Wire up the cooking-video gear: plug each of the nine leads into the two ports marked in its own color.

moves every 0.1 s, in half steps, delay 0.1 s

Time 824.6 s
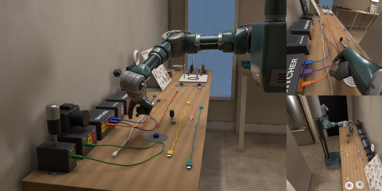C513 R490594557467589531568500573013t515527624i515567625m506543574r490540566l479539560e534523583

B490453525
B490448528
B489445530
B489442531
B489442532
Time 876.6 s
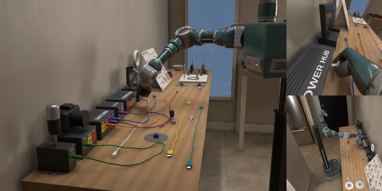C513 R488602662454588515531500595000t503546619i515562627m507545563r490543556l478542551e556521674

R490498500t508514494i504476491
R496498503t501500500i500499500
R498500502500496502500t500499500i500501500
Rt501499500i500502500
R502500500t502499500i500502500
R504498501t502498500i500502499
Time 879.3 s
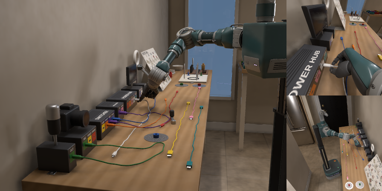C513 R496603661447583519534500594000t515536624i516558626m506544574r490541566l479539559e560522678

Rt503526488i505474487m500500497r500500497
R500498498t502519492i504481491m500500497l501500497
Rt502520491i503480490m500500497r500500497
Rt502513495i503486494m500500497r500500497l501500498
Rt501506498i501493497m500500497l500500498
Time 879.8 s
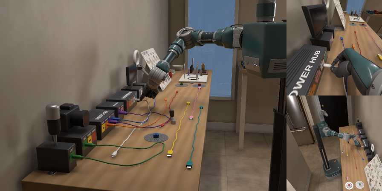C513 R496602661447583519534500594000t515540623i517554624m506544570r490541562l479539556e560522678

Rt501503500i500496499m500500497r500500497l500500498
R499498496m500500497r499501498l500501498
R493498495t501504499l500501499e493494493
R487498496t501505498i501494498m500500499
R487498498
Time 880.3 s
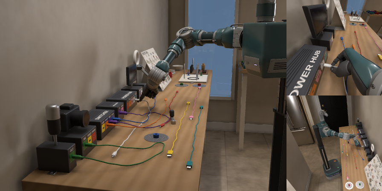C513 R496602661447583519534500594000t514539624i516555625m506544566r490541559l479540553e560522678

R489498498m500500501r500500501l500500501
hold
Rt503504499
Rm500500501r500500501
R489498498l501500501
R483498497m500500501
R479498498
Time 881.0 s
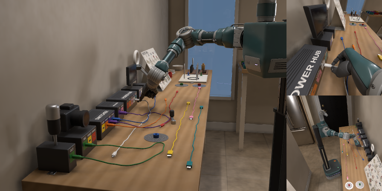C513 R495602661448583519534500594000t513540623i516556625m506544568r490541560l478541555e559521677

R475498499
R477498498
hold
Rt504504499i502490497
Rt504506499i502489497
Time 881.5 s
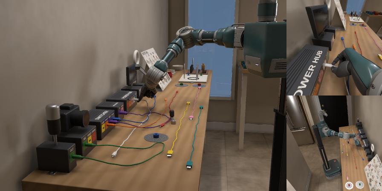C513 R494602661448583519534500594000t511541623i516558626m506544568r490541561l479541555e558521676

Rt504507498i502488496
Ri502487496m500500499r500500499l500500499
R484500499t504503499i501491497m500500501r500500501l501499501
R487500498t504495501i500499499m500499503r500500502l501499503
R494500499t504490502i500504500m500499504r500500504l500498503
R502498498t504489502i499504499m500500505l500499503
R511490496500500500500t504491501i500503499m500500502r500500502
R524478495500502500500t501497500i500502499m500500502r500500502
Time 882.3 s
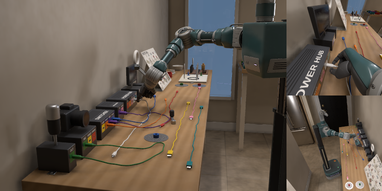C513 R493602661447583519534500594007t515532624i515563625m507544573r490541564l479539558e558521676

R536470497500510500500l500500501
R545470501500520500500r500499501
R553474512500536498500i500500501
R562480524500550498500
R569486537498560498500
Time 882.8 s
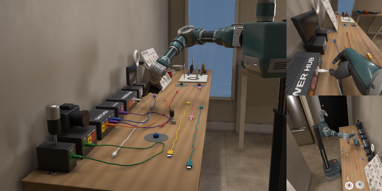C513 R503596663452583528550500587009t516530624i515564625m507543574r490540566l478539559e561519679

R571494551498566498500
R570496566498570498500
R567500572498570498500e527502523
R563508569498570498500
R555518562498568498500
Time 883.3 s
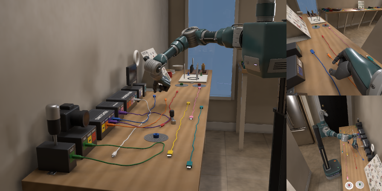C513 R521595679476585547589501545009t516530624i516564626m507543574r490540566l478539560e567521685

R547526550498562498500
R536530538498554498500
R525524522498540500500
R517516513500526500500
R509508504
